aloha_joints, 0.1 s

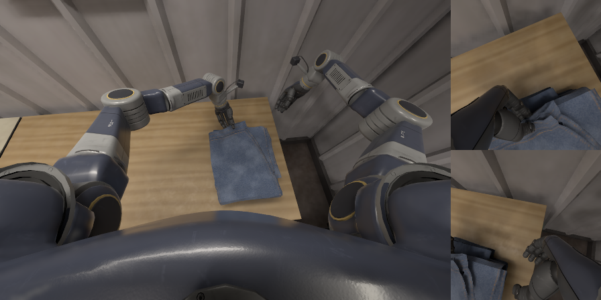R joints 37 73 -88 39 99 -78 15, 566 -261 991, -58 44 -69, 77 0 -64, 53, tips 15 13 124, 21 81 125, 4 81 125, -12 81 121, -27 83 109. L joints 7 69 -95 49 89 -65 59, 509 -37 933, -61 -37 -70, -73 -9 68, 3, tips 14 -34 126, 21 -51 126, 4 -53 127, -13 -48 122, -28 -49 110. Torso joints 727. Base. Head 0 66. Camera 95 -2 1565, 41 0 -91, 0 -100 0
[0.123, 1.196, -1.656, 0.863, 1.559, -1.131, 1.026, 0.04, 0.014, -0.034, 0.126, 0.021, -0.051, 0.126, 0.004, -0.053, 0.127, -0.013, -0.048, 0.122, -0.028, -0.049, 0.110, 0.646, 1.281, -1.541, 0.682, 1.728, -1.359, 0.260, 0.55, 0.015, 0.013, 0.124, 0.021, 0.081, 0.125, 0.004, 0.081, 0.125, -0.012, 0.081, 0.121, -0.027, 0.083, 0.109, 0.727, 0.000, 0.000, 0.000, 0.001, 1.150]

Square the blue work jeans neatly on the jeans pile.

[0.121, 1.197, -1.654, 0.860, 1.562, -1.136, 1.025, 0.00, 0.017, -0.058, 0.117, 0.020, -0.039, 0.121, 0.005, -0.044, 0.122, -0.013, -0.047, 0.122, -0.028, -0.049, 0.110, 0.645, 1.281, -1.541, 0.681, 1.728, -1.359, 0.259, 0.55, 0.015, 0.012, 0.124, 0.021, 0.081, 0.125, 0.004, 0.081, 0.125, -0.012, 0.081, 0.121, -0.027, 0.083, 0.109, 0.727, 0.000, 0.000, 0.000, 0.001, 1.149]
